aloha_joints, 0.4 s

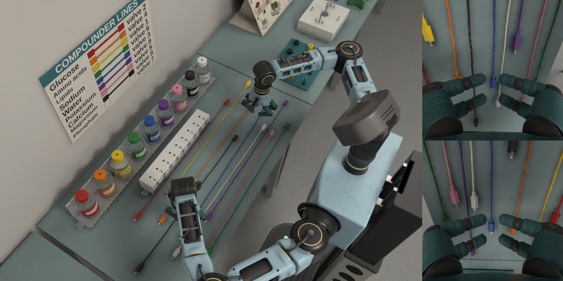R joints 88 62 -91 111 88 -88 47, 446 -255 58, -1 -1 -100, 100 4 -1, 16, tips 19 -15 109, 19 16 109, -19 17 109, -19 -17 109. L joints 86 66 -90 114 88 -88 49, 433 272 58, 0 0 -100, -100 -3 0, 16, tips 19 16 109, 19 -17 109, -19 -17 109, -19 17 109. Torso joints 662. Base. Camera 109 665 1281, 29 -48 -83, -85 -53 1
[1.509, 1.160, -1.565, 1.990, 1.527, -1.538, 0.859, 0.15, 0.019, 0.016, 0.109, 0.019, -0.017, 0.109, -0.019, -0.017, 0.109, -0.019, 0.017, 0.109, 1.530, 1.078, -1.588, 1.936, 1.532, -1.539, 0.822, 0.14, 0.019, -0.015, 0.109, 0.019, 0.016, 0.109, -0.019, 0.017, 0.109, -0.019, -0.017, 0.109, 0.662, 0.000, 0.000, 0.000]

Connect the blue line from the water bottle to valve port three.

[1.472, 1.158, -1.581, 1.988, 1.491, -1.495, 0.861, 0.10, 0.019, 0.015, 0.109, 0.019, -0.016, 0.109, -0.019, -0.016, 0.109, -0.019, 0.016, 0.109, 1.495, 1.076, -1.604, 1.932, 1.498, -1.498, 0.822, 0.09, 0.019, -0.015, 0.109, 0.019, 0.015, 0.109, -0.019, 0.015, 0.109, -0.019, -0.015, 0.109, 0.662, 0.000, 0.000, 0.000]
